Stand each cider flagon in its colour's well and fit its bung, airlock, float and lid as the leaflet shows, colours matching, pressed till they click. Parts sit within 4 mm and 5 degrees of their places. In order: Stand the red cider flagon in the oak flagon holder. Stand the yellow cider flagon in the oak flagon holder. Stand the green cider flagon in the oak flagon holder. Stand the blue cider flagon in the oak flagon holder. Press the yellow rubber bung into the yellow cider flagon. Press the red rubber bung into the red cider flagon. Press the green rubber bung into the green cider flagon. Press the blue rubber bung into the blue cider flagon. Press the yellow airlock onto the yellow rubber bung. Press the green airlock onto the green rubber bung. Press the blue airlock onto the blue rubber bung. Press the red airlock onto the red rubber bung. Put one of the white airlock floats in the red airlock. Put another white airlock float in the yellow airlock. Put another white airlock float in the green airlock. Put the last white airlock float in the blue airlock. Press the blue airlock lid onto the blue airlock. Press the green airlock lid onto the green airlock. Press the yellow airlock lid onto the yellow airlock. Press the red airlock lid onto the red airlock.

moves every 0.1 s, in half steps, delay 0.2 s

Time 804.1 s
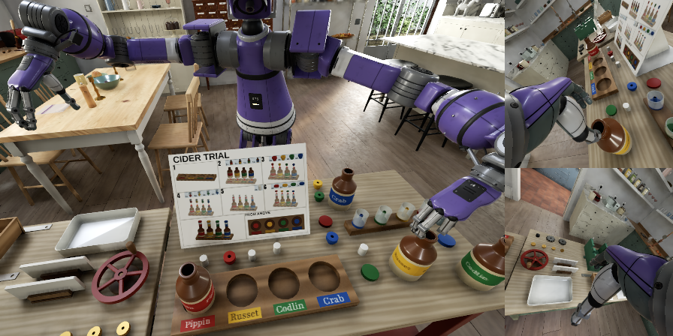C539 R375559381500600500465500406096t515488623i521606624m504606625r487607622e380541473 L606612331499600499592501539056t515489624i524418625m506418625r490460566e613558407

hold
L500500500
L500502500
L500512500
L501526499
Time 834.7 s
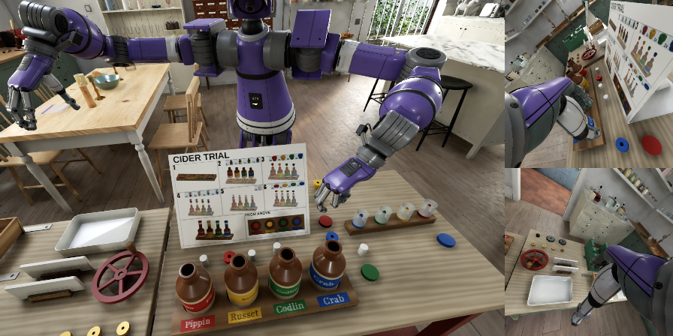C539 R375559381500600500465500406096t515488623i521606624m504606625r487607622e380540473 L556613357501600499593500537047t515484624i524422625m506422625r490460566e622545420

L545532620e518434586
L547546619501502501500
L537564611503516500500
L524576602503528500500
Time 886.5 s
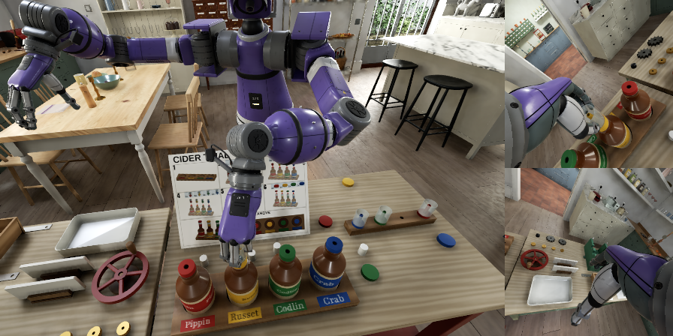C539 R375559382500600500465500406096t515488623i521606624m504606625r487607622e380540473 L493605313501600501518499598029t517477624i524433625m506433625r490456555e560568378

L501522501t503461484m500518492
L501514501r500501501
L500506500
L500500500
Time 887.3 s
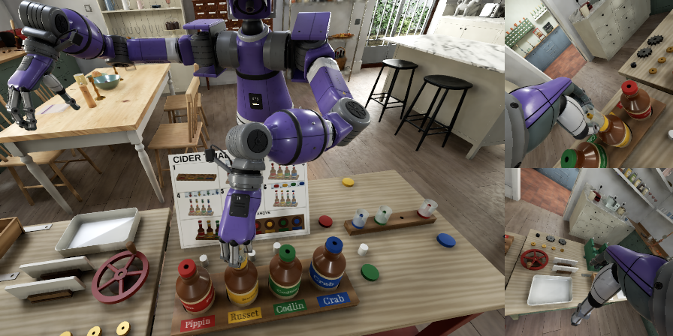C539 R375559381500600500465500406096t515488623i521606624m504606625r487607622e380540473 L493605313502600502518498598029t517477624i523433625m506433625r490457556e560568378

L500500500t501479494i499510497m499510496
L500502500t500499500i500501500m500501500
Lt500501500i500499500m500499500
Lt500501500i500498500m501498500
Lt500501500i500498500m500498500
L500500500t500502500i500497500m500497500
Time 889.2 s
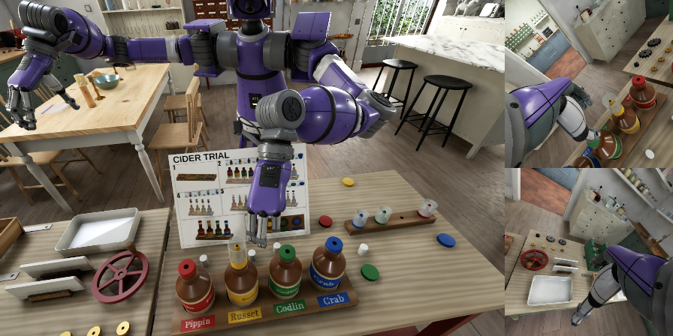C539 R375559381500600500465500406096t515488623i521606624m504606625r487607622e380541473 L513592321501600500524500597050t515486624i523421625m506421625r490459566e584564383

L617492554500506500500
L616494555
L617496557503504500500
L614500556503504500500
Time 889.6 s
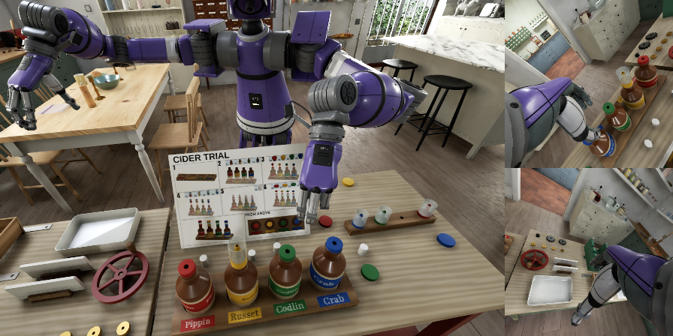C539 R375559381500600500465500406096t515488623i521606624m504606625r487607622e380540473 L537590332501600499528500596050t515486624i523421625m506421625r490459566e607558399

L613504555501504501500
L616508558500504500500
L614512559500504500500e540394617
L611520559501504501500
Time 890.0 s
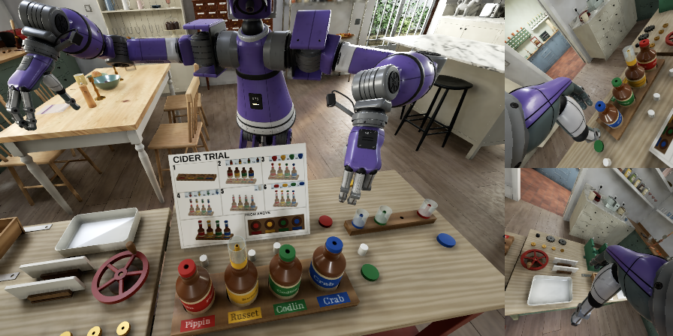C539 R375559381500600500465500406096t515488623i521606624m504606625r487607622e380540473 L561590343500600500531500595050t515486624i523421625m506421625r490459566e623540423

L610528558
L609542556503502500500
L602554554500504500500
L588572548
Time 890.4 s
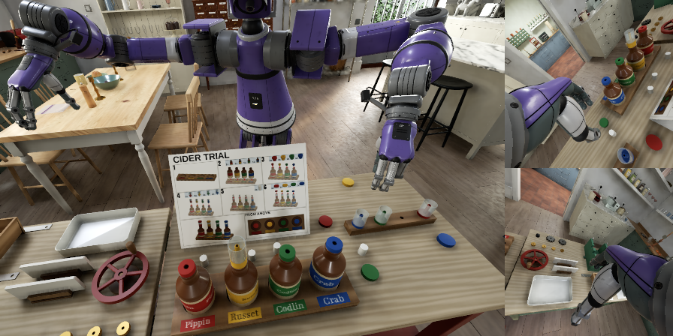C539 R375559381500600500465500406096t515488623i521606624m504606625r487607622e380540473 L584595356500600500533500594050t515486624i523421625m506421625r490459566e626523443

L577588541
L555598529501502499500
L536600519
L519590512
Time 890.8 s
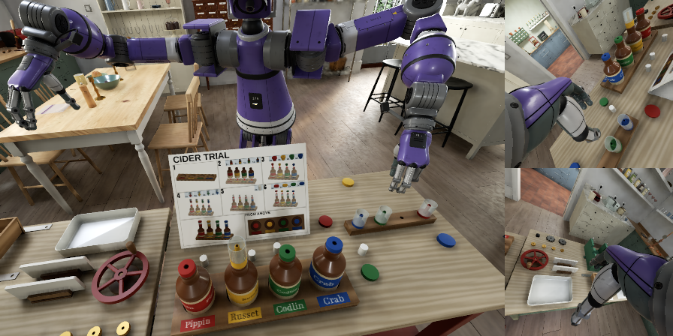C539 R375559381500600500465500406096t515488623i521606624m504606625r487607622e380540473 L601611365500600500534500594050t515486624i523421625m506421625r490459566e626523447

L511576506
L505554503
L503534500
L503518500
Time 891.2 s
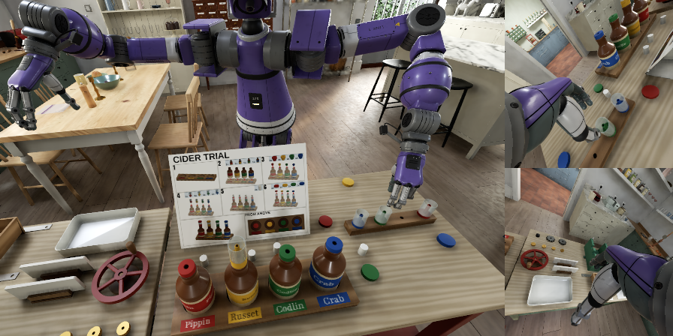C539 R375559381500600500465500406096t515488623i521606624m504606625r487607622e380540473 L605629368500600500535500594050t515486624i523421625m506421625r490459566e627529441

hold
hold
hold
L499510501
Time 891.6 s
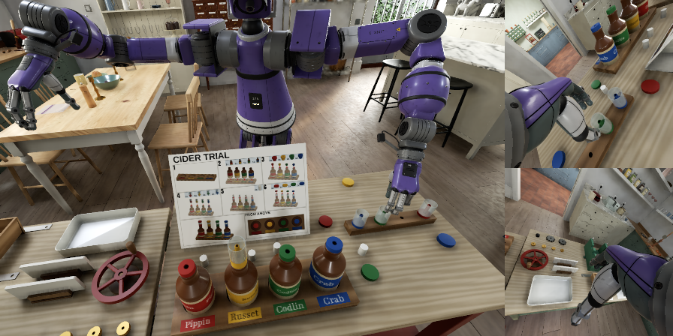C539 R375559381500600500465500406096t515488623i521606624m504606625r487607622e380540473 L605632368500600500535500594050t515486624i523421625m506421625r490459566e627530439

L499524501
L500538500
L500548500
L500542500e501528483
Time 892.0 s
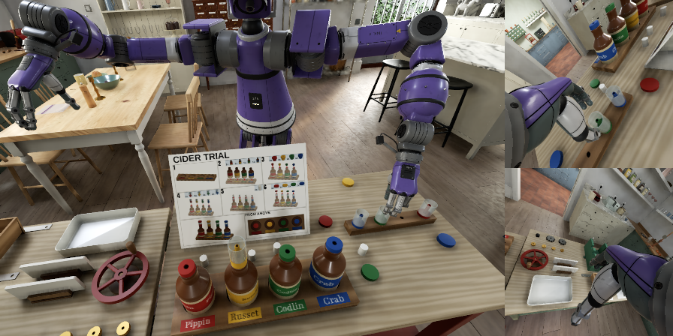C539 R375559381500600500465500406096t515488623i521606624m504606625r487607622e380540473 L605636368500600500535500594050t515486624i523421625m506421625r490459566e627533437

L501532499t500497500i500502500m500502500e502524490
L500518500t500495500
L501508499t501486499i500507500m500506499r500500497
L503506500t500497500i500504500m500504500r500501500
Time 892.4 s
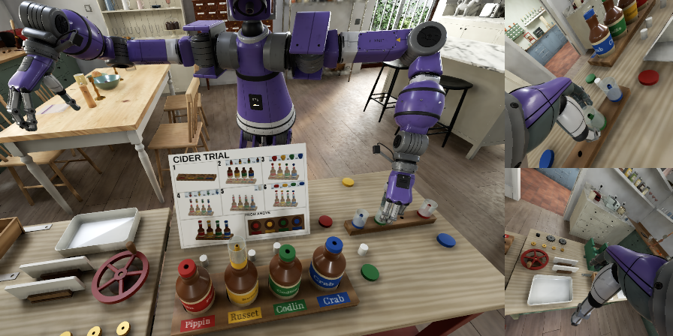C539 R375559381500600500465500406096t515488623i521606624m504606625r487607622e380541473 L605643368500600500535500594046t515484624i523423625m506422625r490459566e626537434

Lt500497500i500505500m500504500r500500501
Lt499499501i500504500m500504501
Li500504500m500504500
Lt500502500i500499500m500505500
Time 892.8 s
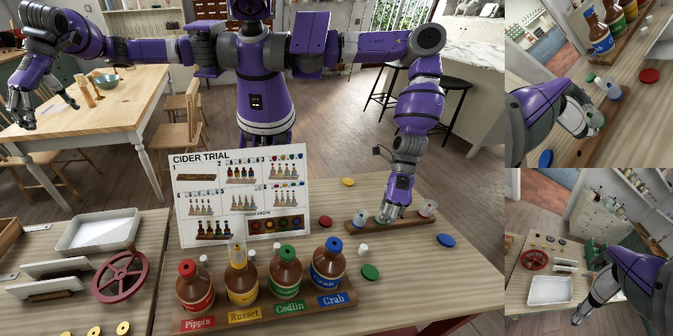C539 R375559381500600500465500406096t515488623i521606624m504606625r487607622e380541473 L605644368500600500535500594035t515478624i523428625m506428625r490460566e626538433

Lt500493498i500503499m500503499r500500499
Lt502476494i499511498m500509497r500500497
Lt503468490i499515496m500513495
Lt503471490r500500497
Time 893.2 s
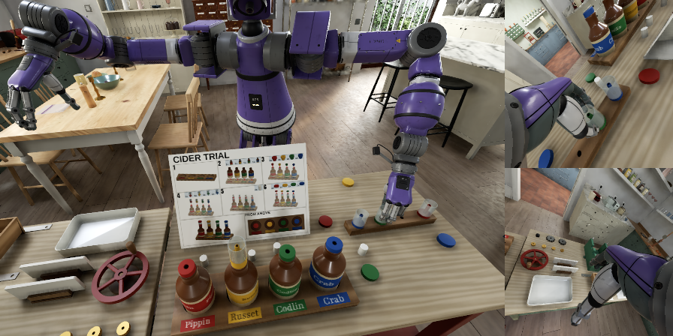C539 R375559381500600500465500406096t515488623i521606624m504606625r487607622e380541473 L605644368500600500535500594031t515476624i524430625m506430625r490459565e626537433

L500498500t503470490i498516496m499515495r500500497
L500488500t503470489m499516494r500500497
L500472500t503469489r500500497
L499452499t503468488i498517495m500516494r500500497
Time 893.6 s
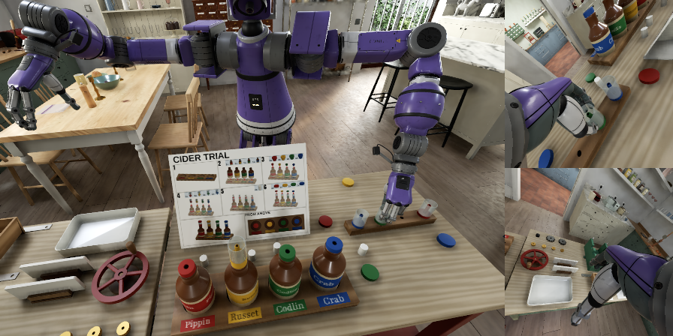C539 R375559381500600500465500406096t515488623i521606624m504606625r487607622e380541473 L605643368500600500535500594030t515475624i524431625m506430625r490459561e626537434

L496436498500502500500t503467488
L485418492500504500500t503467487m500517493r500499497e500458530
L467412484500508500500t503466486i497518494e499462523
L441412467500512500500t504465486m499518493
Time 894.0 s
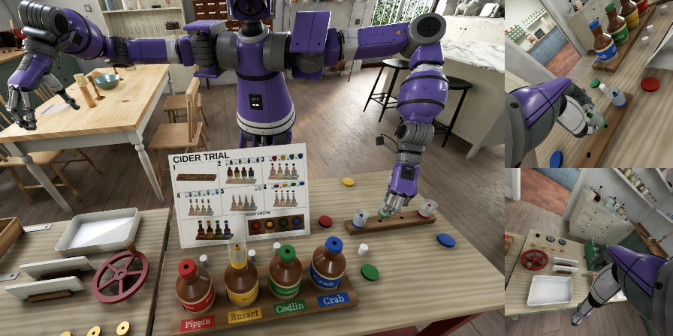C539 R375559381500600500465500406096t515488623i521606624m504606625r487607622e380541473 L604630367500600500536500593030t515475624i525431625m506430625r490459558e627530440

L417422451500514500500t504463485i497519494m499519493r500499499
L398436446501512501500t505462484i497520494m499519492
L390446442501510501500r500499499
L389456441500508500500t505461483i497520493m499520492
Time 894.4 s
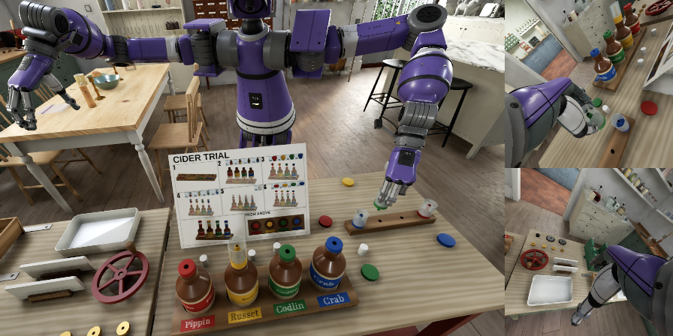C539 R375559381500600500465500406096t515488623i521606624m504606625r487607622e380540473 L588614358500600500544500590029t515475624i524431625m506430625r490458556e626529438

L389460441499506501500i497521493
L385462439
L387464439
L385466436
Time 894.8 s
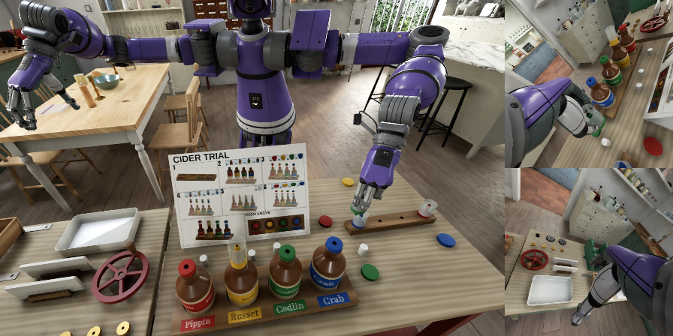C539 R375559381500600500465500406096t515488623i521606624m504606625r487607622e380540473 L565605346500600500548500588029t515475624i523431625m505430625r490457555e623541423

L389468435499498499500
L388470434e418552396
L393472434500498500500
L405476438
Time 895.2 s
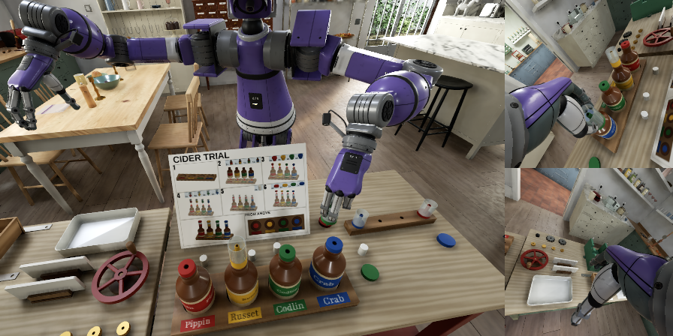C539 R375559381500600500465500406096t515488623i521606624m504606625r487607622e380540473 L541598332500600500547500588029t515475624i523431625m505430625r490457555e610556402

L417482443
L438490454
L457496466497502500500
L478506482
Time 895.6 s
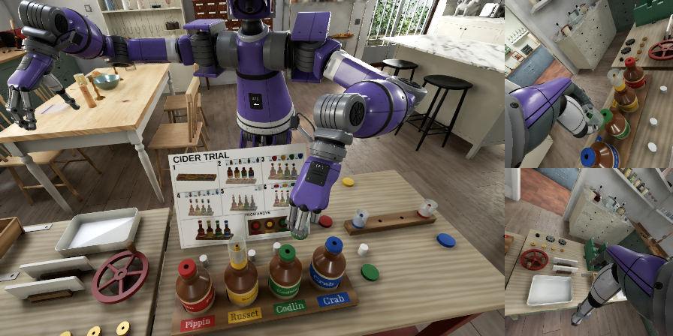C539 R375559381500600500465500406096t515488623i521606624m504606625r487607622e380540473 L523594320500600501547499588029t515475624i523431625m505430625r490457555e593560387

L493514493
L501512499
hold
hold
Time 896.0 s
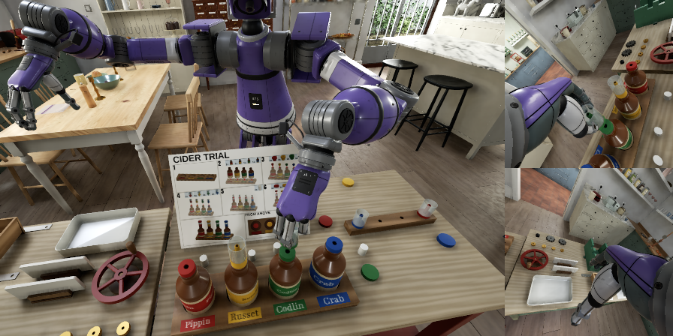C539 R375559381500600500465500406096t515488623i521606624m504606625r487607622e380540473 L520596318500600500548500588029t515475624i523431625m505430625r490457555e589561386

hold
L500506500501500501500
L499512501t503461483
L499514501501500501500
L499514501501500501500
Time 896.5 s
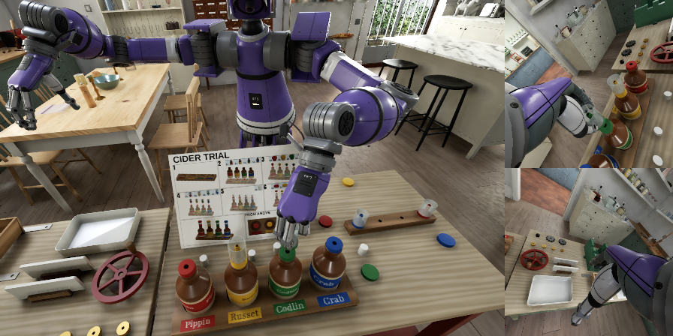C539 R375559381500600500465500406096t515488623i521606624m504606625r487607622e380540473 L520597318499600500548500588029t515475624i523431625m505430625r490457555e590562386

L501516501501500501500
L501518501
L500520500
L500520500
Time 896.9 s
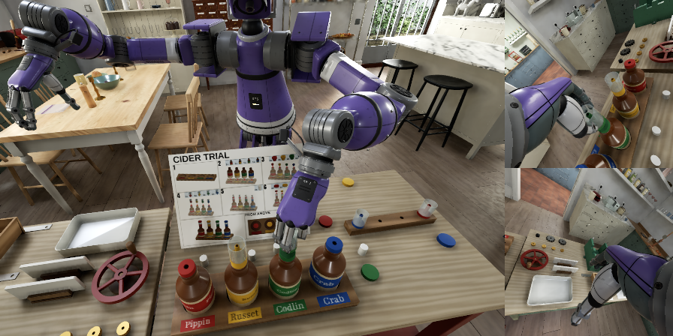C539 R375559381500600500465500406096t515488623i521606624m504606625r487607622e380540473 L520600318498600501548500588029t514475624i523431625m505430625r490457555e590563387

L500520500
L500518500
L500518500
L500518500
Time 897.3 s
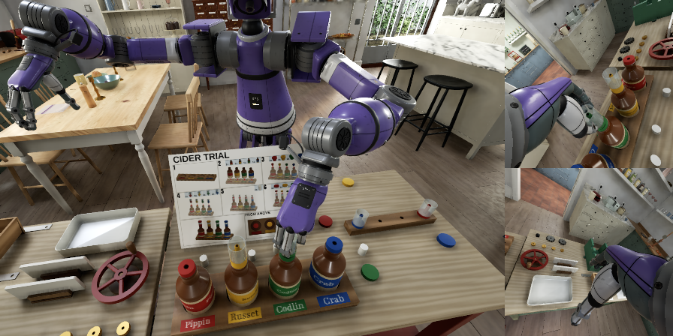C539 R375559381500600500465500406096t515488623i521606624m504606625r487607622e380540473 L520604318499600501548500588029t514475624i523431625m505430625r490457555e590565387

L500522500
L500528500
hold
Lt506460482
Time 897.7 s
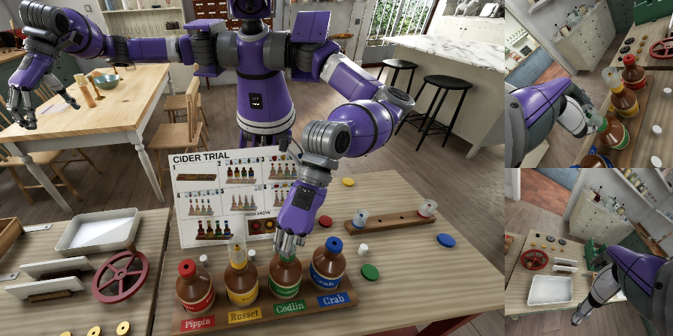C539 R375559382500600500465500406096t515488623i521606624m504606625r487607622e380540473 L520605318498600500548501588029t514475624i523431625m505431625r490457555e590565387

L501516501
L501506501
L501500501
L500496500
L500496500
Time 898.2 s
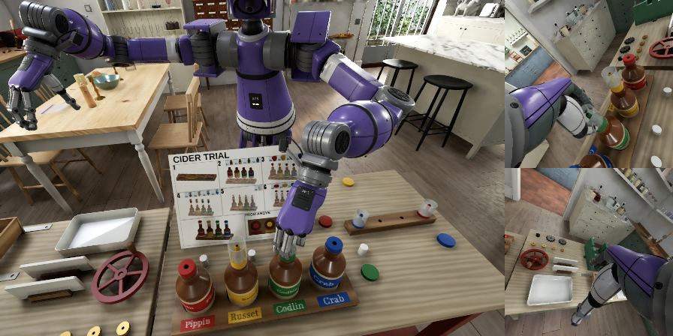C539 R375559381500600500465500406096t515488623i521606624m504606625r487607622e380541473 L520605318498600501548500588029t514475624i523431625m505431625r490457555e590565387

hold
hold
hold
L501500501t503469488i499516495m500515494
L501502501t501489498i500505499m500505499
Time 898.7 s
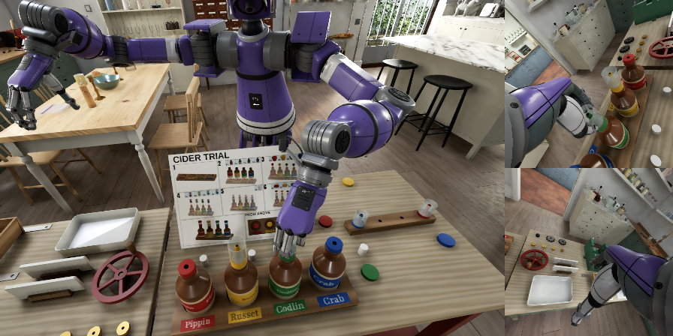C539 R375559381500600500465500406096t515488623i521606624m504606625r487607622e380540473 L520605318498600501548500588030t514475624i523431625m505430625r490457555e590565387

Lt500501500i500499500m500499500
L500504500t500501500i499499500m500499500
Lt500501500i499499500m500499500
L500500500t500502500i500498500m500498500
L500490500t500506500i500494500m500495500r500501502
L500476500t501511500i500489500m501490500r500501505e502484496
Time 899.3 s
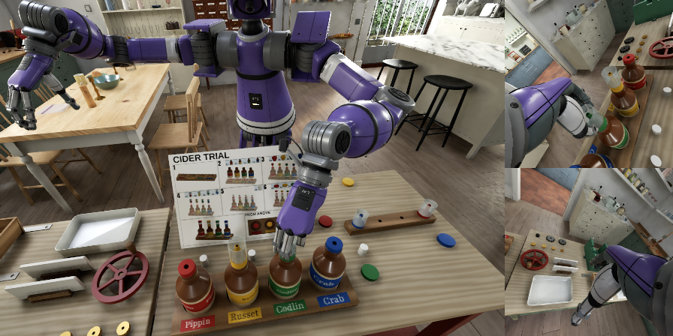C539 R375559381500600500465500406096t515488623i521606624m504606625r487607622e380540473 L520605318498600501548500588034t514478624i523428625m505428625r490457555e590565387

L500462500t501508500i501492500m501493500r500501505
L501454501t500503500i501498500m501498500r500501506
L504464504r500501505
L509478508t500499500r500501504
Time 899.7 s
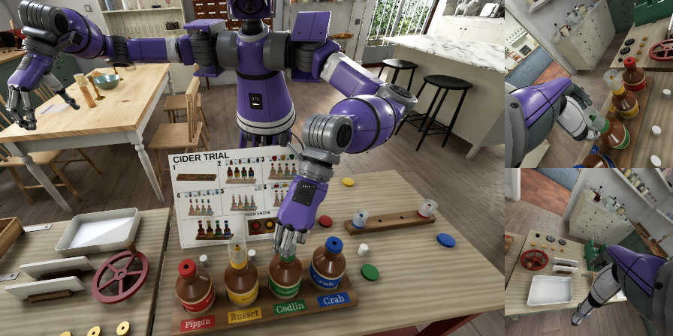C539 R375559381500600500465500406096t515488623i521606624m504606625r487607622e380540473 L520599318498600501548500588053t515487624i523419625m506419625r490459560e590562386

L527486521r500501503
L546486537500498500500
L570488555499496499500r500500501
L588494569
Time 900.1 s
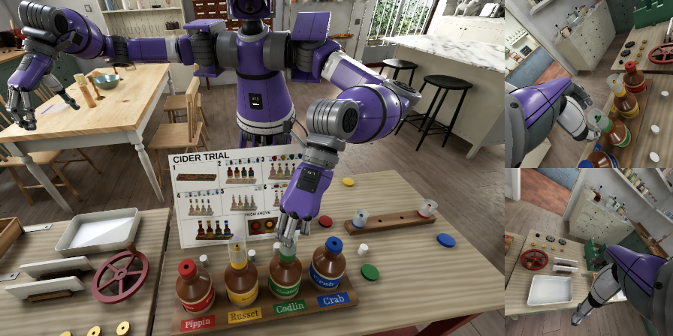C539 R375559381500600500465500406096t515488623i521606624m504606625r487607622e380540473 L524594321498600501548500588051t515486624i524420625m506421625r490460566e596560390

L599502575501496499500
L605512576501494499500
L603522571501494499500
L603534571501492499500
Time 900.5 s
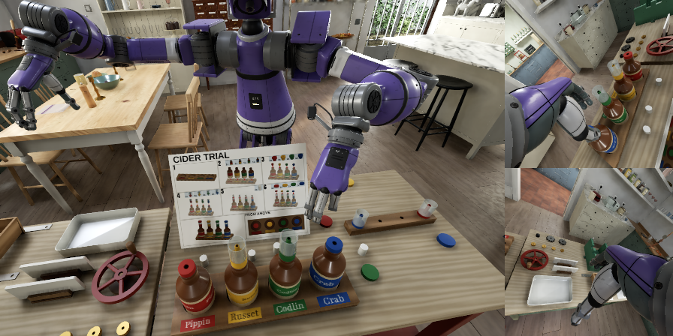C539 R375559381500600500465500406096t515488623i521606624m504606625r487607622e380540473 L543594335499600500545500589051t515486624i524420625m506421625r490460566e614553407

L599544567501492501500
L598556565501490501500
L594566561500488500500e517440573
L584574556501488499500e511462557
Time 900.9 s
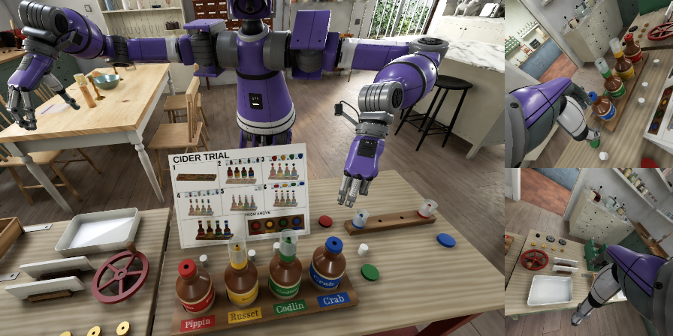C539 R375559381500600500465500406096t515488623i521606624m504606625r487607622e380540473 L564601350500600500540500592051t515486624i524420625m506421625r490460566e625536428

L572582548501490499500
L558584542501490499500
L542578529500492500500
L529570520
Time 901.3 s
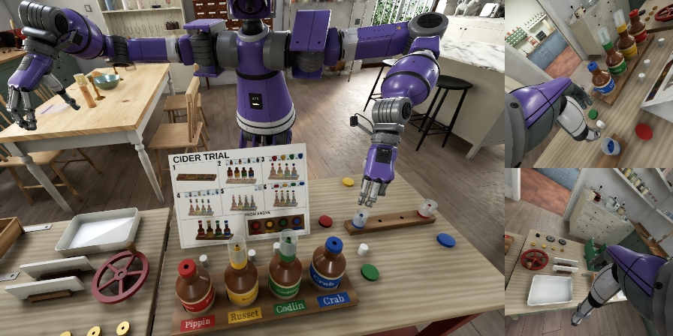C539 R375559381500600500465500406096t515488623i521606624m504606625r487607622e380540473 L581617361500600500532500595050t515486624i524420625m506421625r490460566e626531437

L514552509500498500500
L505536503
L501518501
hold
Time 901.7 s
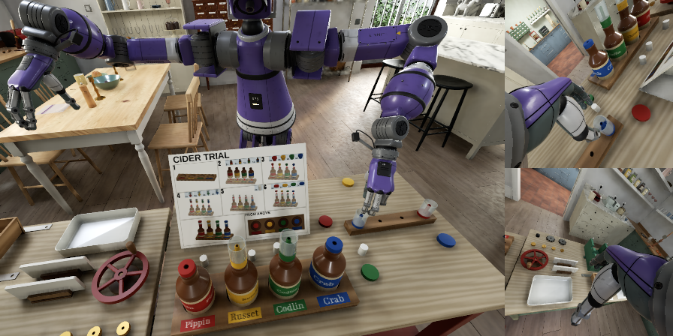C539 R375559381500600500465500406096t515488623i521606624m504606625r487607622e380540473 L586630365500600500529500596050t515486624i524420625m506421625r490460566e626535435

hold
hold
L499510499
L499524499
L500540500
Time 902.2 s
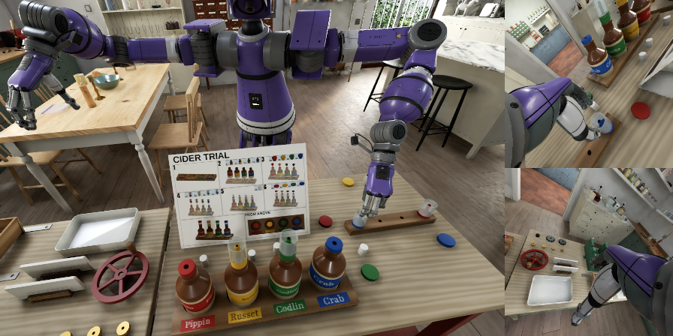C539 R375559381500600500465500406096t515488623i521606624m504606625r487607622e380540473 L586632365500600500529500596050t515486624i524420625m506421625r490460566e626536434

L500546500
L499542499
L500532500t500497500i500503500m500503500
L500520500t500495500i500502500
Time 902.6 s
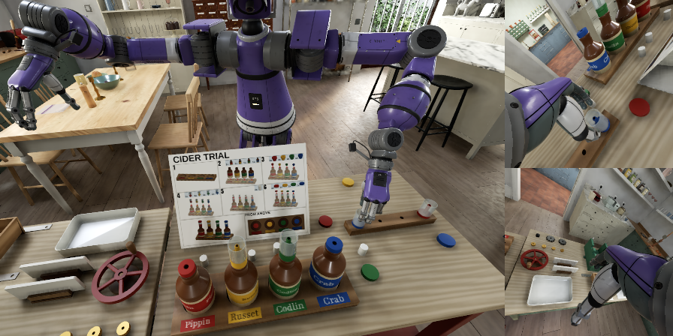C539 R375559381500600500465500406096t515488623i521606624m504606625r487607622e380540473 L586640365500600500529500596050t515486624i524420625m506421625r490460566e626541431

L500512500t501485498i499507499m500507498r500500497
Lt500497500i500504500m500504500r499500500
Lt500497500i500504500m500504500r500500501
Lt499504501i501504501m500503501
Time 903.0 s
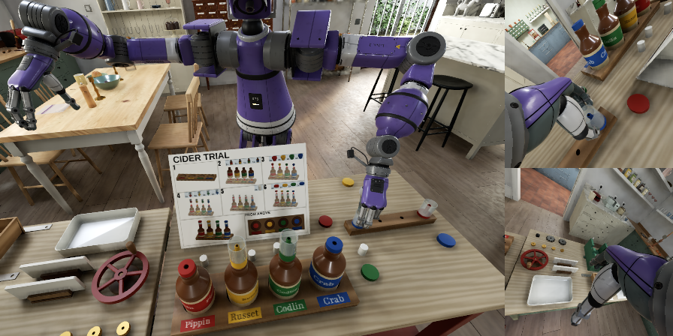C539 R375559381500600500465500406096t515488623i521606624m504606625r487607622e380540473 L586644365500600500529500596036t515477624i523425625m506426624r490460565e625543429

Lt500502500i500504500m500504500
Li500505500m500505500
Li500506500m500505500
Lm501500500
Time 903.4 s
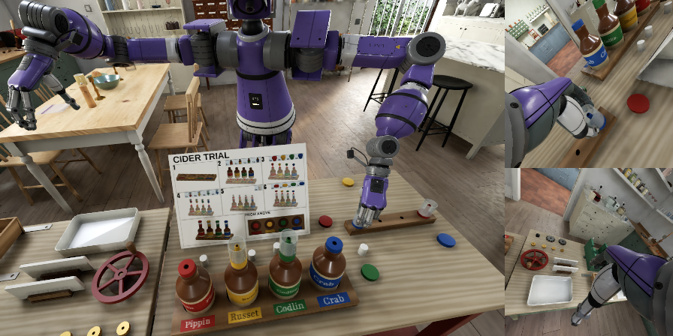C539 R375559381500600500465500406096t515488623i521606624m504606625r487607622e380540473 L586644365500600500529500596035t515480624i524430625m506430625r490460566e625543429

Lt500495499i500502499m500502499
Lt501479495i499508497m499509496r500500498
Lt503465489i498516495m499516494r500500497
Lt505459484i497520493m499520492r500500497
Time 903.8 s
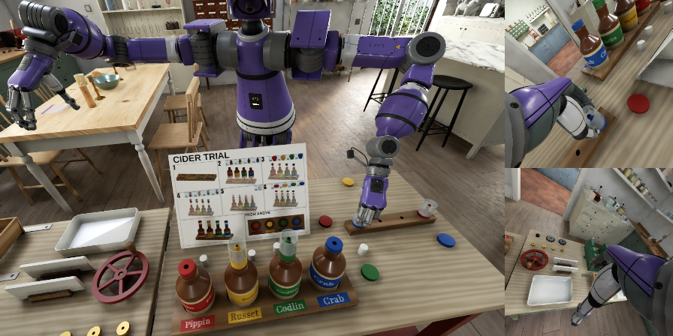C539 R375559381500600500465500406096t515488623i521606624m504606625r487607622e380540473 L586644365500600500529500596033t515480624i524433625m507432625r490460566e625543429

L500498500r500500497
L500488500t505460484i496521492m499521491r500500497
L500478500r500500497
L500468500r500500497
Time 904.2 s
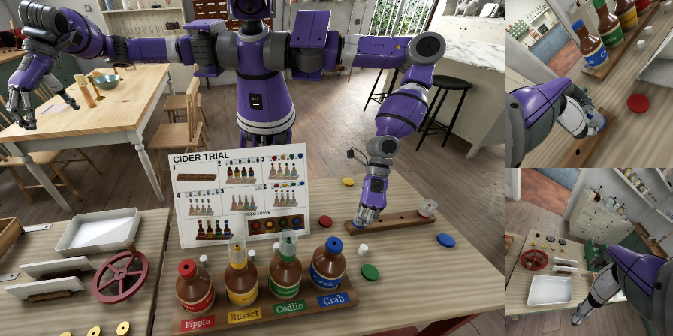C539 R375559381500600500465500406096t515488623i521606624m504606625r487607622e380540473 L586644365500600500529500596029t515477624i524434625m506433625r490460562e626542430

L500464500
L496468496t504460483r500499497
L492474488
L482466473500498500500
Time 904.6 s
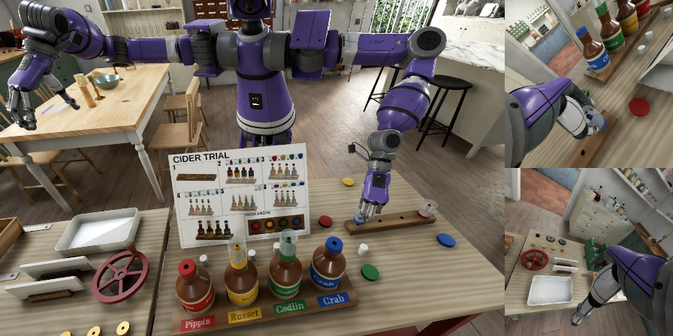C539 R375559381500600500465500406096t515488623i521606624m504606625r487607622e380540473 L586637365500600500529500596029t516477624i523434625m505433625r490460559e626539432

L473452460500496500500t503460483r500499499
L459436448
L447422437500498500500
L437416432500498500500t503460484r499499499
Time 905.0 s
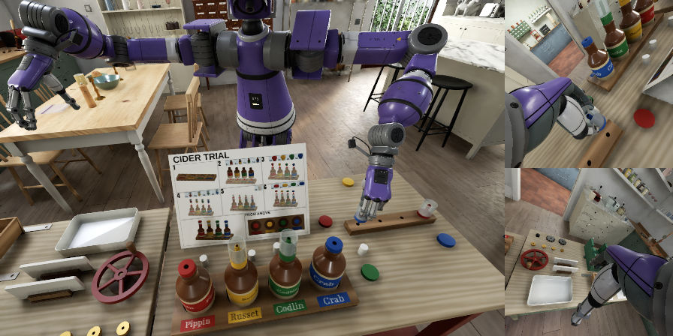C539 R375559381500600500465500406096t515488623i521606624m504606625r487607622e380540473 L581629358500600500527500596029t516477624i523434625m505433625r490458557e626538430

L436418434500498500500
L433420431500498500500
L430424431500496500500
L432434432e461532425
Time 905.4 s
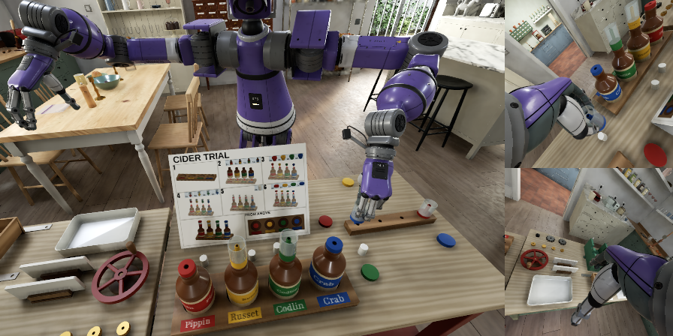C539 R375559381500600500465500406096t515488623i521606624m504606625r487607622e380540473 L568612344500600500526500597029t516477624i523434625m505433625r489457556e622544421

L433440431499496499500e452528422
L443454436499496499500e452516428
L452466446499496501500t502460483e455514441
L466476461
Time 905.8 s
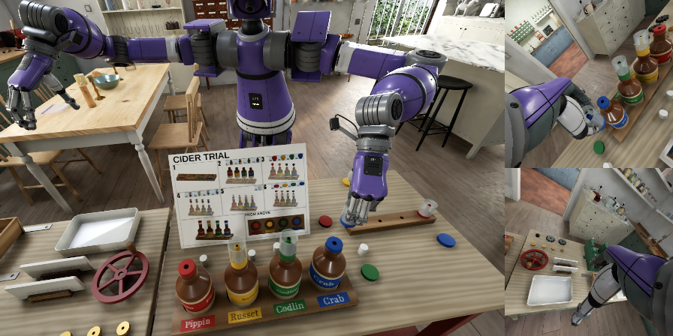C539 R375559381500600500465500406096t515488623i521606624m504606625r487607622e380540473 L554598330500600500524499597029t516477624i523434625m505433625r489457556e613550405

L477486475499498501500
L491504487499498499500
L498512494
hold
